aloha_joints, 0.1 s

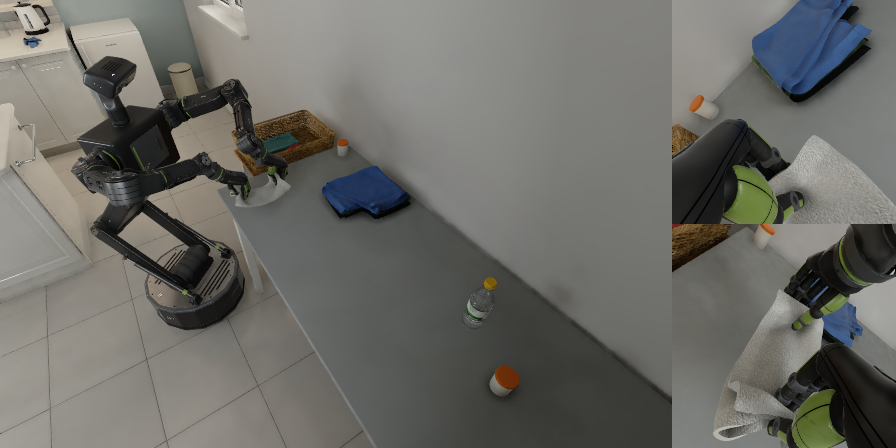R joints 107 26 -111 114 -119 47 -117, 458 21 906, 6 3 -100, 75 66 7, 6, tips 12 29 125, 21 49 125, 3 51 127, -13 48 123, -28 49 109. L joints 109 22 -117 89 74 -80 108, 575 143 905, -3 -2 -100, -77 -64 4, 4, tips 17 -30 124, 22 -49 125, 5 -49 126, -13 -47 122, -28 -49 109. Torso joints 344. Base. Camera 1158 -928 1811, -21 68 -70, 96 28 -2
[1.898, 0.392, -2.037, 1.547, 1.283, -1.399, 1.878, 0.05, 0.017, -0.030, 0.124, 0.022, -0.049, 0.125, 0.005, -0.049, 0.126, -0.013, -0.047, 0.122, -0.028, -0.049, 0.109, 1.872, 0.452, -1.933, 1.984, -2.075, 0.818, -2.049, 0.06, 0.012, 0.029, 0.125, 0.021, 0.049, 0.125, 0.003, 0.051, 0.127, -0.013, 0.048, 0.123, -0.028, 0.049, 0.109, 0.344, 0.000, 0.000, 0.000]

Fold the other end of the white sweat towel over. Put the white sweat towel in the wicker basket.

[1.940, 0.422, -2.027, 1.558, 1.304, -1.387, 1.795, 0.00, 0.021, -0.071, 0.104, 0.018, -0.025, 0.112, 0.005, -0.035, 0.119, -0.013, -0.047, 0.122, -0.027, -0.049, 0.109, 1.913, 0.405, -1.895, 1.985, -2.036, 0.891, -1.979, 0.00, 0.020, 0.076, 0.102, 0.018, 0.024, 0.112, 0.006, 0.035, 0.118, -0.013, 0.047, 0.122, -0.028, 0.049, 0.109, 0.344, 0.000, 0.000, 0.000]
